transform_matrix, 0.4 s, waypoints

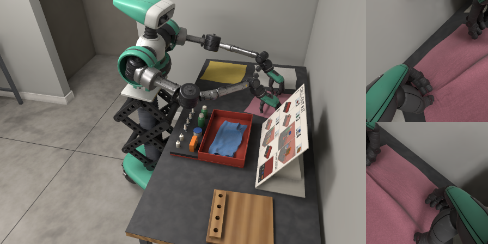R 704 -53 19, 2 8 -100, 100 8 2, 65, tips 15 6 124, 21 86 125, 4 86 125, -13 87 122, -27 89 109. L 722 136 15, 0 -9 -100, -96 27 -3, 7, tips 15 -39 124, 21 -60 125, 4 -60 125, -12 -56 122, -28 -58 109. Base. Camera 645 -1361 975, -24 74 -63, 96 27 -5
right matrix: -0.083 0.996 0.018 0.704 0.993 0.081 0.085 -0.053 0.083 0.025 -0.996 0.019; gripper: 0.065; thumb: 0.015 0.006 0.124; index: 0.021 0.086 0.125; middle: 0.004 0.086 0.125; ring: -0.013 0.087 0.122; little: -0.027 0.089 0.109
left matrix: -0.274 -0.962 0.002 0.722 -0.958 0.273 -0.091 0.136 0.086 -0.027 -0.996 0.015; gripper: 0.007; thumb: 0.015 -0.039 0.124; index: 0.021 -0.060 0.125; middle: 0.004 -0.060 0.125; ring: -0.012 -0.056 0.122; little: -0.028 -0.058 0.109
base: 0.000 0.000 0.000

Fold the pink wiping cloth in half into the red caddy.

right matrix: -0.083 0.996 0.017 0.704 0.993 0.081 0.084 -0.053 0.083 0.024 -0.996 0.013; thumb: 0.015 0.007 0.124; index: 0.021 0.087 0.125; middle: 0.004 0.087 0.125; ring: -0.013 0.088 0.122; little: -0.027 0.089 0.110
left matrix: -0.274 -0.962 0.002 0.722 -0.958 0.273 -0.091 0.136 0.087 -0.026 -0.996 0.014; gripper: 0.008; thumb: 0.015 -0.038 0.124; middle: 0.004 -0.061 0.124
